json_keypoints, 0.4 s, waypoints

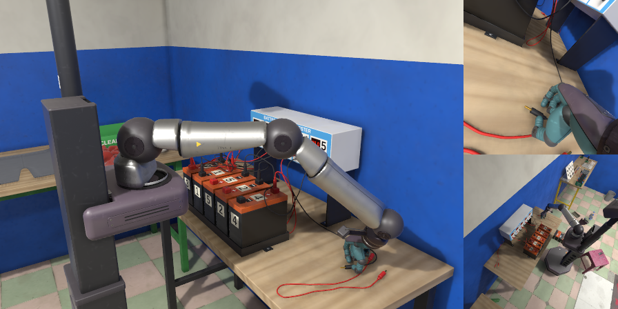R 581 -257 819, -6 3 -100, 44 90 0, 11, tips 17 29 106, 17 65 108, 6 44 74, -10 40 66, -21 39 59. Base. Camera -216 -892 1502, 49 81 -32, 85 -53 -2
{"arm": {"points": [589.2, -260.7, 939.1, 574.7, -270.7, 819.4, 588.1, -242.9, 819.5], "thumb": [17.0, 28.7, 106.3], "index": [17.4, 65.4, 108.0], "middle": [6.4, 43.7, 73.8], "ring": [-9.8, 40.4, 66.1], "little": [-21.5, 38.8, 59.3]}, "base": [0.0, 0.0, 0.000]}

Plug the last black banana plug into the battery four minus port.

{"arm": {"points": [587.9, -264.2, 936.1, 573.3, -274.4, 816.4, 587.1, -246.0, 816.5], "thumb": [18.0, 27.7, 106.3], "index": [17.1, 65.4, 107.9], "middle": [6.4, 43.9, 73.7], "ring": [-9.8, 40.6, 65.6], "little": [-21.3, 38.8, 59.3]}, "base": [0.1, 0.0, 0.000]}
